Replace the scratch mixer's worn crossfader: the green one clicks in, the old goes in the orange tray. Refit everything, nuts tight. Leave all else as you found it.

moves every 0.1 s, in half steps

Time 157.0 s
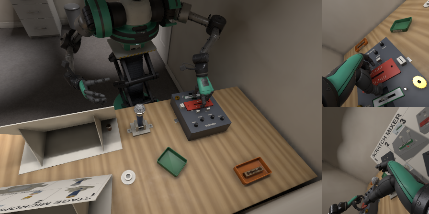C549 R449632389599484503503499400096t515488623i521606624m504606625r487607622l472604602e373641491 L564662404500600499467501594040t516492619i515416618m506456574r490459566l478461559e590603505

L500502500t497500497
Lt499500498m500500501
hold
hold
L500510500
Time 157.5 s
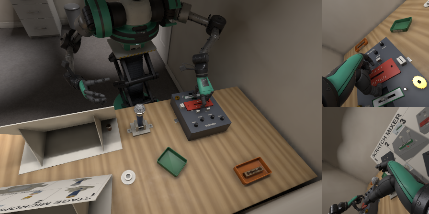C549 R449632389599484503503499400096t515488623i521606624m504606625r487607622l472604602e373641491 L564662404500600499467501594041t515491617i515415618m506456575r490459566l478461559e590603506

L498520499
L498522499
L500516498e499500496
L500514500
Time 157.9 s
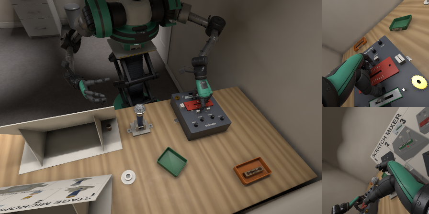C549 R449632389599484503503499400096t515488623i521606624m504606625r487607622l472604602e373641491 L563666404500600499467501594041t515492617i515415618m506456575r490459566l478461559e590604505

L500512500
hold
Lt501500500
hold
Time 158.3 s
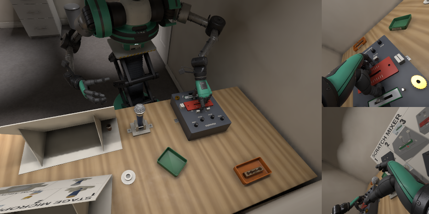C549 R449632389599484503503499400096t515488623i521606624m504606625r487607622l472604602e373641491 L563667404500600499467501595040t514491616i515415618m506456575r490459566l478461559e590604504

hold
L502512501t501497497i500503496
L502516500t502495493i501505493
L502518500t502494493i501504493
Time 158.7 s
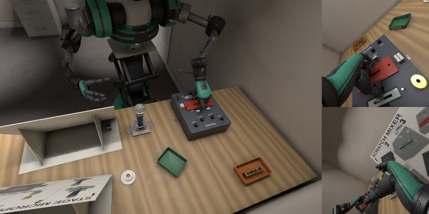C549 R449632389599484503503499400096t515488623i521606624m504606625r487607622l472604602e373641491 L563668404500600500467500594036t515488611i515418612m506456575r490459566l478461559e590605504

L502514500t501497498i501501499
L500508500t500493502i501509501m500500498r500500499l500500499
Lt500485502i502519499m500500497r500500497l501500497
Lt501477498i503525494m500500497
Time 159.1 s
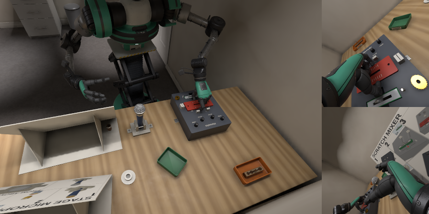C549 R449632389599484503503499400096t515488623i521606624m504606625r487607622l472604602e373641491 L563668404500600499467501594034t515487611i515420613m506456572r490459564l479461558e589605504

Lm500500497r500500497l501499497
L502504501t502476495i504523492m500500497r500500497l501500498
L502498501m500500497l500500498
L502492501t502477494m500500497r500500497l500500498
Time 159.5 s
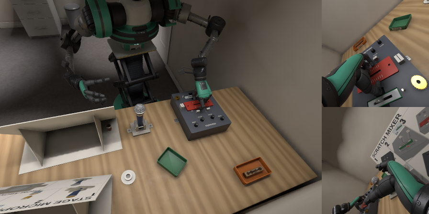C549 R449632389599484503503499400096t515488623i521606624m504606625r487607622l472604602e373641491 L563667404500600499467501594031t515485612i516421612m506456569r490460561l479460555e590605505

L502488501t502480495i503519494m500500497l500500498
L500484500m500500497r500499497l500499498
L500480500
L500480500t502479495i502521493m500499497l500499499
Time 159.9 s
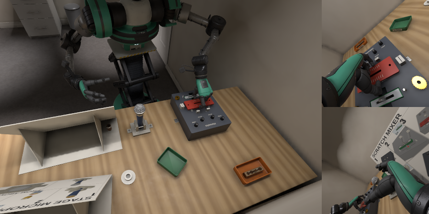C549 R449632389599484503503499400096t515488623i521606624m504606625r487607622l472604602e373641491 L563664404500600499467501594031t515485612i517421613m506456565r490459558l479459552e590604505

L500480500i502521492r499499499l500499499
L498478500t502478494i502522492l500499499
L500476500
L500474500r500499499
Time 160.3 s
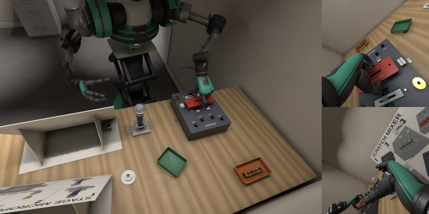C549 R449632389599484503503499400096t515488623i521606624m504606625r487607622l472604602e373641491 L563659404500600499467501594032t516485612i515421612m506455563r490458557l478458551e590602505

L500476500
L500484502
hold
hold
hold
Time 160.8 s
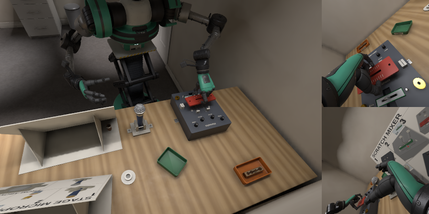C549 R449632389599484503503499400096t515488623i521606624m504606625r487607622l472604602e373641491 L563657404500600499467501594032t516485612i515421612m506455563r490457556l478458551e590601506

L493500514
L488500528500502502500e508494523
L487500538499502502500e507494529
L487500540499502502500e508496533
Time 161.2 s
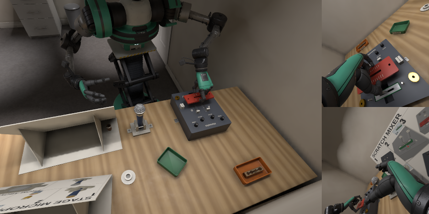C549 R449632389599484503503499400096t515488623i521606624m504606625r487607622l472604602e373641491 L561657409499600499468501595032t516485612i515421612m506455563r490457556l478458551e592600510

L487502540499502502500
L487504538
L486502536500502502500
L487504532500502502500
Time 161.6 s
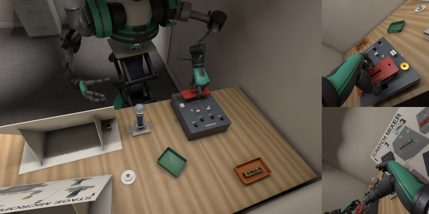C549 R449632389599484503503499400096t515488623i521606624m504606625r487607622l472604602e373641491 L559657417498600498469501595032t516485612i515421612m506455563r490457556l478458551e593601517

L493508520
L498512509500500502500
L499514502
L500514500
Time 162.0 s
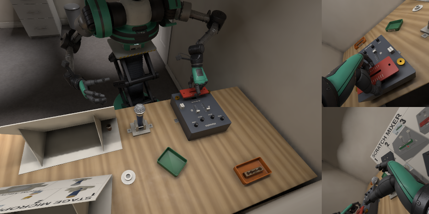C549 R449632389599484503503499400096t515488623i521606624m504606625r487607622l472604602e373641491 L557660420497600498469501595032t516485612i515421612m506455563r490457556l478458551e593601519

L500512500t500478494m500500499
L500512502
L500510500
L500510500
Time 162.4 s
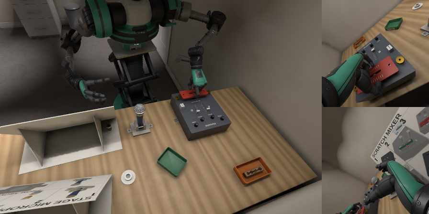C549 R449632389599484503503499400096t515488623i521606624m504606625r487607622l472604602e373641491 L557662420497600498470501595032t515485612i515421612m506455563r490457556l478458551e593602519

L500512500
L500516500
L500518500
L500514500
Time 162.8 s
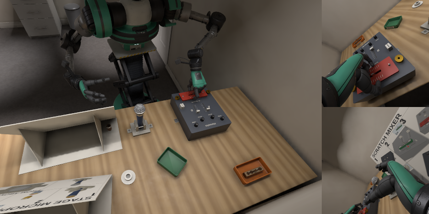C549 R449632389599484503503499400096t515488623i521606624m504606625r487607622l472604602e373641491 L557666420497600498470501595032t515485612i515421612m506455562r490457556l478458551e593604518

L500508500
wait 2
Lt500488498i502512497
Lt501500500i500501500
Lt500501502i500499502
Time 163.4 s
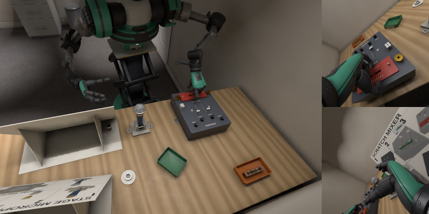C549 R449632389599484503503499400096t515488623i521606624m504606625r487607622l472604602e373641491 L557667420497600498469501595032t516485612i515421612m506455562r490457556l478458551e593604518

Lt500502503i500498503
Lt500502504i500497505
Lt499502504
Lt500501503i500499503
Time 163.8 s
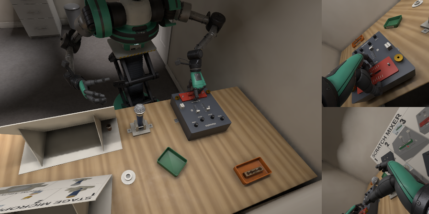C549 R449632389599484503503499400096t515488623i521606624m504606625r487607622l472604602e373641491 L557667420497600498470501595037t515488615i515418617m506455562r490457556l478458551e593604518

Lt500501503i500500502
Lt499501502
Li500501500
L502504501t500502501
hold
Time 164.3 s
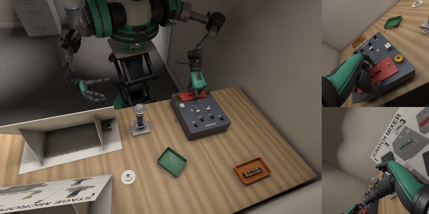C549 R449632389599484503503499400096t515488623i521606624m504606625r487607622l472604602e373641491 L557666420497600498470501595037t515488618i515418619m506455562r490457556l478458551e593604518

L500500502
L500492502i500500499
L500480500t500502500
L500464500m500500501r500500501e503482503
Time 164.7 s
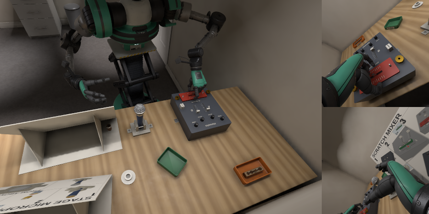C549 R449632389599484503503499400096t515488623i521606624m504606625r487607622l472604602e373641491 L557663420497600498469501595038t515490618i515418618m506455562r490457556l478458551e593603519

L500458500t500501499i500498500m500501505r500501504l500502504e503478503
L500458500t500501499m500502507l500501503
L498470500i500498500m500502507r500503504l501503504
L500484500m500500506r500501505l501501504
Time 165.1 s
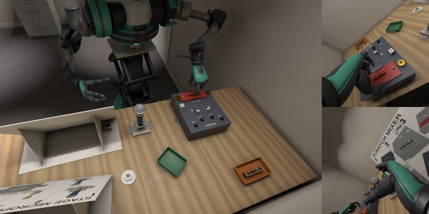C549 R449632389599484503503499400096t515488623i521606624m504606625r487607622l472604602e373641491 L557656420497600498470501595039t515491617i515416618m506458570r490460561l479461555e593600519

Li500499500m500499505l501501504
Lt500501500r500499503
Lr500500502
Li500498501m500500501l500500501
Lt500505504i502493505m499499512
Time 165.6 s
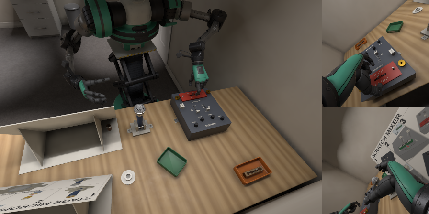C549 R449632389599484503503499400096t515488623i521606624m504606625r487607622l472604602e373641491 L558656420497600498469501595041t515492617i515415618m506456574r490460565l479461559e593600519

Lt500512506i505486507m499489533
Lt500517506i505483505m499461547
Lt499514502i506488501m501441536
Lt501509499i505494499m501453517
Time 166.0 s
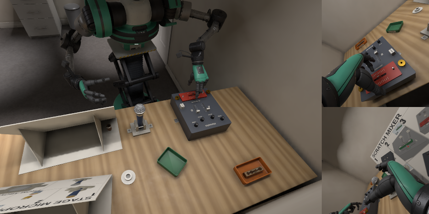C549 R449632389599484503503499400096t515488623i521606624m504606625r487607622l472604602e373641491 L558656420497600498469501595085t515509624i521396624m505422623r490460566l479461559e593600519

Lt500503499m501472502
Li501499500
hold
hold
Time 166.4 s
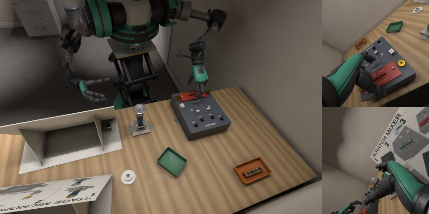C549 R449632389599484503503499400096t515488623i521606624m504606625r487607622l472604602e373641491 L558656420497600498469501595096t515512623i524393624m506394625r490460566l479461559e593600519

L518500508t500489502i500511502m500506500
L541500515500500498500t500484501i500512501m500512500
L565500523501498498500t500485501i500511500m500512500
L583502529503498497500t500489500i500510500m500512500
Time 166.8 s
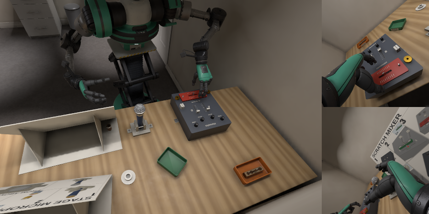C549 R449632389599484503503499400096t515488623i521606624m504606625r487607622l472604602e373641491 L565656423498600498469501595077t515497624i523406625m506405625r490460566l479461559e594599525

L588502530503498497500t500489500i500512500m500512500
L577504529501498498500t500486500i500512500m500512500
L552510520501498498500t500488500i500511500m500512500
L529516511t500491500i500512500m500512500
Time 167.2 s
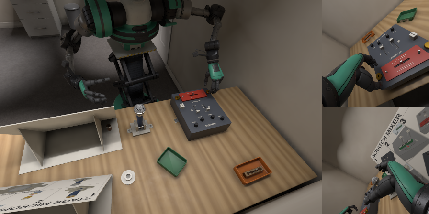C549 R449632389599484503503499400096t515488623i521606624m504606625r487607622l472604602e373641491 L581657428499600500468500595048t515483625i523420625m506419625r490460566l479461559e593598534

L511512503t500500499i500501500m500501500
Lt500494499i500504499m500503499r500500499l500499499
Lt500498500i500503500m500504500r500500501l500499500
Lt500498500i500504500m500504500r500500501
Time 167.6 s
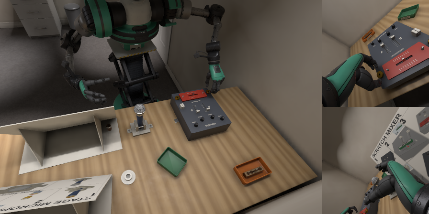C549 R449632389599484503503499400096t515488623i521606624m504606625r487607622l472604602e373641491 L583659429500600500468500595036t515477624i523427625m506425625r490460565l479461559e593598535

L500500500t501492499i500506500m500506499r500500498l500500498
Lt500499500i500501500m500501500r499500500l500501500
L502510500t500494499i500503499m500503499r500500499l501500500
L502518500t499504501i500498500m500499501r500500501l500500501
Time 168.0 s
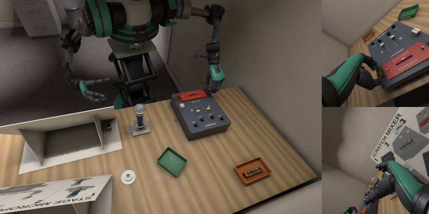C549 R449632389599484503503499400096t515488623i521606624m504606625r487607622l472604602e373641491 L583660429500600500468500595029t515474624i523431625m506429625r490460565l479461559e593598534

L500520500l500500501
L500518500t500501501i500501501m500501501r500500501
L500516500t500496500i500504500m500505500
L500512500t500494500i500505500
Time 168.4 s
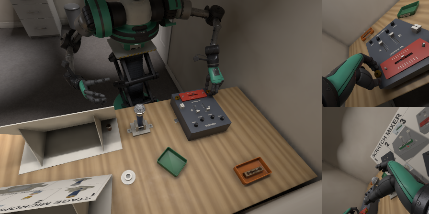C549 R449632389599484503503499400096t515488623i521606624m504606625r487607622l472604602e373641491 L583664429500600500468500595028t515475624i523431625m506431626r490460566l478461560e593600534

L500508500t500495500i500505500m500505500
Lt500496500i500505500m500505500
Lt500496500i500505500m500505500
Lt500501500i500501500m500505500
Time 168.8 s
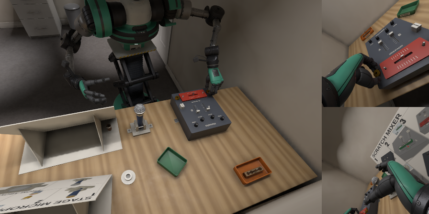C549 R449632389599484503503499400096t515488623i521606624m504606625r487607622l472604602e373641491 L583665429500600500468500595019t515471625i524436626m506437626r490460566l478461560e593600534

Lt501495499i500503499m500502499
Lt501488496i499505498m500504497r500500497l501500498
Lt502481494i499508497m500506496
Lm500507497r500500497l501499497
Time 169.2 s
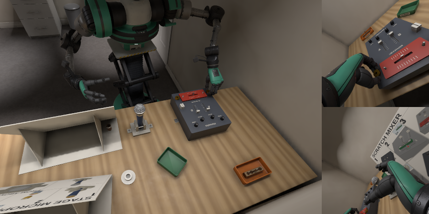C549 R449632389599484503503499400096t515488623i521606624m504606625r487607622l472604602e373641491 L583665429500600500468500595017t515469624i524437625m506437625r490460564l479461558e593600534

Li499509497r500500497
Lt501484495r500500497l501500498
L500496500r500500497l500500498
L500482500r500500497l500500498
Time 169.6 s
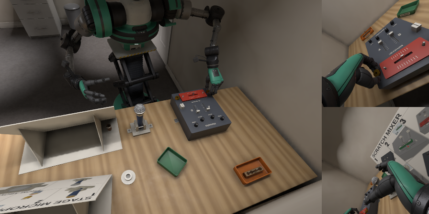C549 R449632389599484503503499400096t515488623i521606624m504606625r487607622l472604602e373641491 L583665429500600500468500595017t515469624i524437625m506437625r490460561l479460555e593600534

L500468500e501486506
L498458500500496500500i498508498r500499497l500499498e502482501
L498456500500492500500
L493466498500476500500
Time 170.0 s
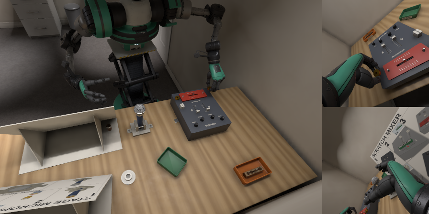C549 R449633389599484503503499400096t515488623i521606624m504606625r487607622l472604602e373641491 L583657429500600500465500594017t515469624i524437625m506437625r490459558l478459553e594597534

L488476495500456500500r500499499l500499498
L480490493500430502500
L475498490500410502500
L472502488500400500500r499499499e491514393
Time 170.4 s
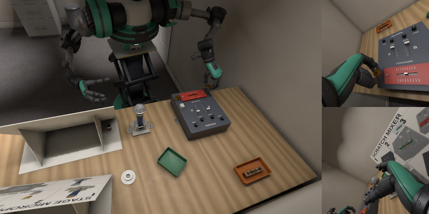C549 R449632389599484503503499400096t515488623i521606624m504606625r487607622l472604602e373641491 L579654427499600500426499567017t515469624i524437625m506437625r490458557l478458551e594599524

L473500490502404500500e484512391
L478498493502424500500e480510410
L485500495502448500500
L493500498502472500500
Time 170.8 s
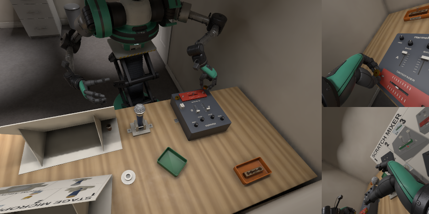C549 R449632389599484503503499400096t515488623i521606624m504606625r487607622l472604602e373641491 L575654426500600500401500517017t515469624i524437625m506437625r490458556l478458551e590601506

hold
hold
hold
L498512500
